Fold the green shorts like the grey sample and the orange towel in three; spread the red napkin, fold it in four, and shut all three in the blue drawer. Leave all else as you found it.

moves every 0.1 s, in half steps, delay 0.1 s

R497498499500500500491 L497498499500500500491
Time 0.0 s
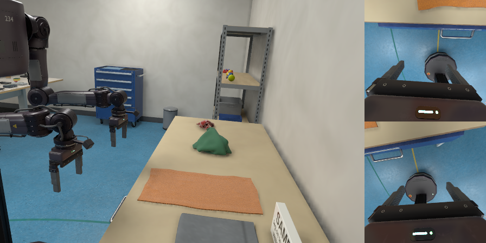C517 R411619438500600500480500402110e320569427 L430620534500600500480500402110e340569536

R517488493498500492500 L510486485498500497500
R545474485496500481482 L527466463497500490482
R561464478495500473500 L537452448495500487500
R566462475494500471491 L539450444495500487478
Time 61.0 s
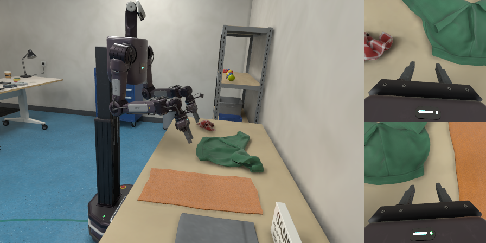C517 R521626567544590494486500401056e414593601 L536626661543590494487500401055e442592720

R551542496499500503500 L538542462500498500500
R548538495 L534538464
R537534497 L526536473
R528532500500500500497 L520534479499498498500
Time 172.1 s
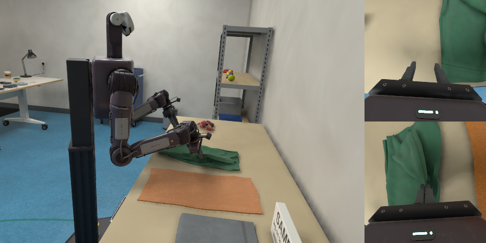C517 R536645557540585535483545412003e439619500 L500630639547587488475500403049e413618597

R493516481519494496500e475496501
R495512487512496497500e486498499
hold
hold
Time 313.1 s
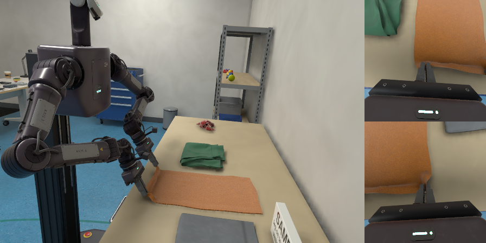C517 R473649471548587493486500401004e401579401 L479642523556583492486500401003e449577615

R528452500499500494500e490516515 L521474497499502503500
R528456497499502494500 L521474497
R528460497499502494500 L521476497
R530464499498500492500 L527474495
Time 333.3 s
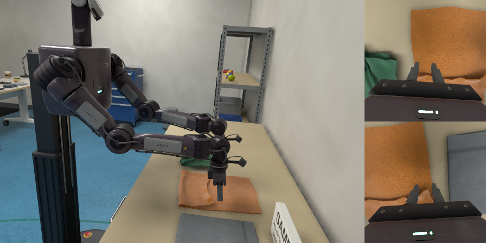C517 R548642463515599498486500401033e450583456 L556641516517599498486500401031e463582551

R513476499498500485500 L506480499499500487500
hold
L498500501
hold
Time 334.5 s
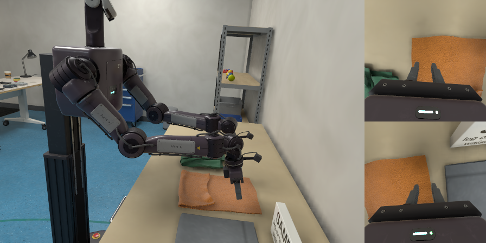C517 R567639460524597497486500401033e461585453 L574638514524597497486501401031e474584550

B532500500
L492494502 B525500500
B516500500
B507500500
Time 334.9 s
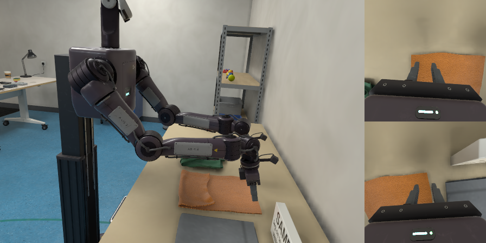C517 R580638459524597497486500401033e475586451 L587638512524597497486501401031e488585549

hold
hold
hold
hold
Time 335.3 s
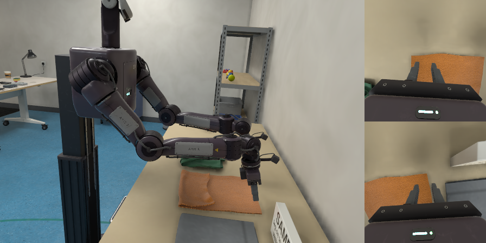C517 R580638459524597497486500401033e477586451 L587637512524597497486501401031e489585548

hold
hold
hold
hold
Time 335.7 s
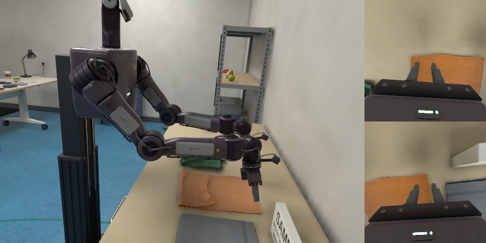C517 R581638459524597497486500401033e477585451 L588638512524597497486501401031e490585548

hold
R500510504501500502505 L495512512501500502506
R504522507499500503510 L494524522500500504511
R505526509499500503500 L495530524
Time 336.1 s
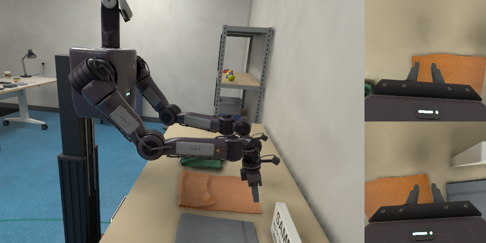C517 R581640459523597497486500401033e478585451 L587639513523597498486501401031e490585549

R505524509500500504514 L496528521499500503516
R502524508 L494526517500500504500
R500522504501500502500 L496524514
R500524500 L497524511
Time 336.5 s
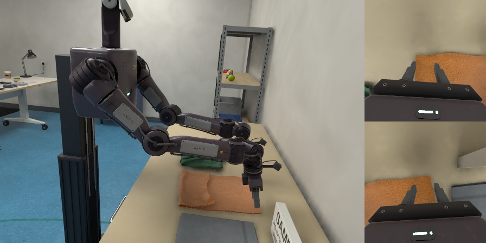C517 R582646461520598497486500401047e481581452 L587646518520598497486500401047e490585550

R501522502 L496524509
R498524501 L497524506
R498520501 L497520506
R498510501 L498510504
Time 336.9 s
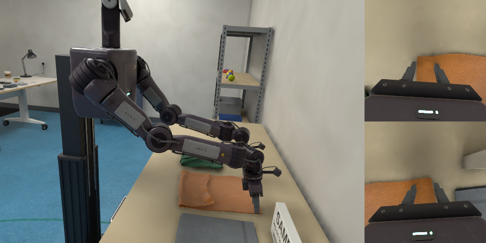C517 R583652461520598497486500401047e484579453 L587652519520598497486500401047e490585550

hold
R496496500
hold
L496498500
hold
R493496500
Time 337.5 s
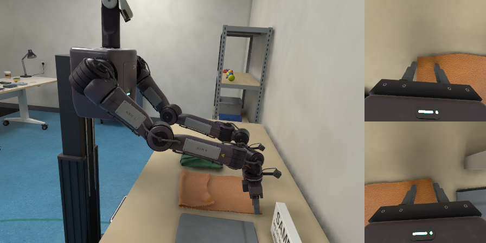C517 R584653461520598497486500401047e484578453 L587653519520598497486500401047e490585550

hold
R493496500
hold
hold
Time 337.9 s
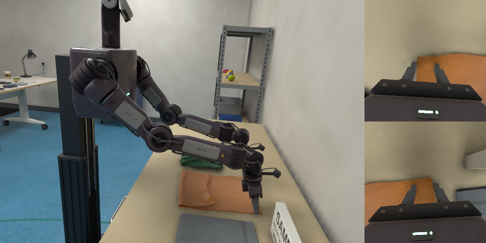C517 R583653461520598497486500401047e484578453 L587653519520598497486500401047e490585550

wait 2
R497500499 L498500501
hold
R496500500 L498500501
R497500502500500500490 L497500499500500500490
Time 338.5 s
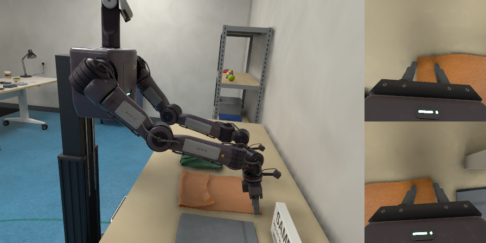C517 R583653461520598497486500401047e484578453 L587653519520598497486500401047e491585550

R496500505500500500490 L495500496500500500490
R497500506500500500490 L496500493500500500490
R498502508 L496500493500500500490
R498502508 L497502495500500500490
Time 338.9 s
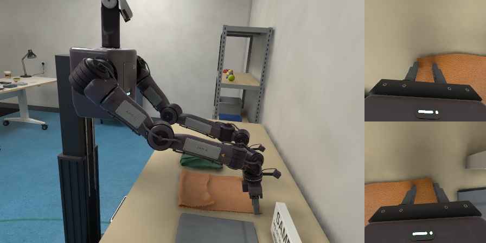C517 R584654462520598497486500401041e485577453 L587654518520598497486500401037e491584549

R494502506500500500490 L496502493500500500490
R495502508500500500490 L496502493500500500490
R496502505498500501490 L496504493500500500490
R495502508500500500490 L496504493501500502490
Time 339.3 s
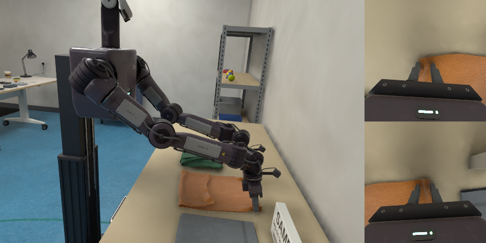C517 R584654464520598497486500401021e486576454 L587654517520598497486500401027e492583549

R494504506500500500491 L494504494
R495504508500500500492 L493504492500500500490
R494504506501500502495 L495506496500500500491
R494504506 L495506496500500500492
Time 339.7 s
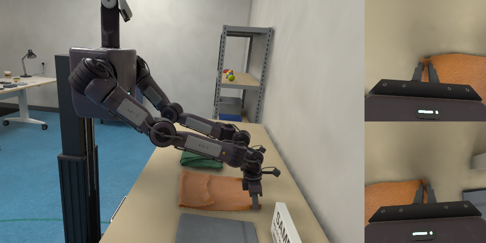C517 R584654465520598497486500401008e487575455 L587654515520598497486500401010e492583548

L496504500
hold
R494502501
hold
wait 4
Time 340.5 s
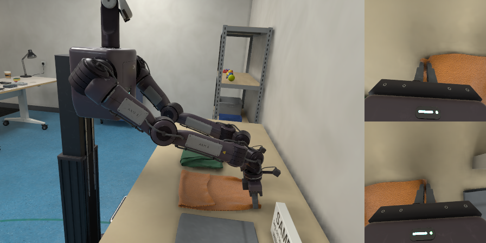C517 R584654466520598498486500401005e487574456 L587654514520598497486500401008e492582547

R487492501498500497500 L488494503
R478480502497500495500 L479482503501500497500
R470470501498500492500 L474470504499500491500
R469464502497500488500 L472464503499500487500
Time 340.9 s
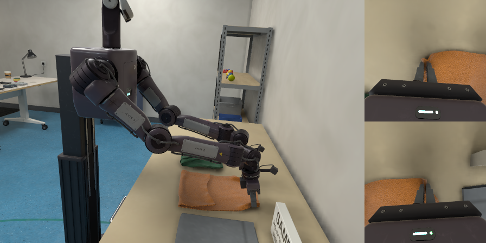C517 R582651466522597497486500401005e482580454 L585652515521598497486500401007e489586549

R466466501497500488500 L467466503499500487500
R466468501497500488500 L467468503497498488500
R467470503497500488500 L469470502497498488500
R466470501497500488500 L466470501499500487500
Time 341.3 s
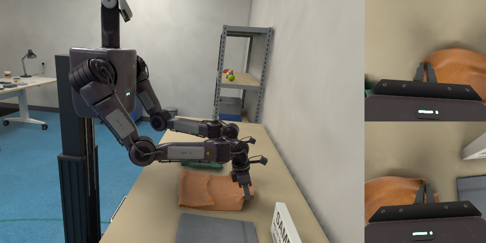C517 R575644466532595495486499401005e470591451 L578644515531595496487500401007e478595554

R466472501499500487500 L464472502499500487500
R465474500499500487500 L464474502497500488500
R466478501497500488500 L466476501497500488500
R466480501497500488500 L466478501499500487500
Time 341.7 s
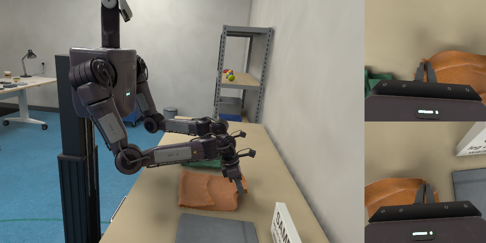C517 R568638466541591494486500401005e459598447 L570638516541591494487500401007e469600560

R466480501497500488500 L466480501499500487500
R466480501497500488500 L464480502497500488500
R466482501497500488500 L464480502497500488500
R464484502499500487500 L464482502499500487500
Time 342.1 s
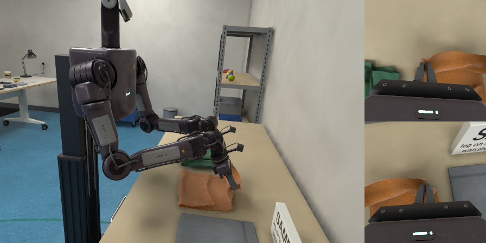C517 R560634467550586492486499401005e450601440 L563634516550586493487500401007e462603568

R464484502498500485500 L464484502499500487500
R465486500496500486500 L463486501499500487500
R465490500497500488500 L465488500499500487500
R464494502499500487500 L463494501497500488500
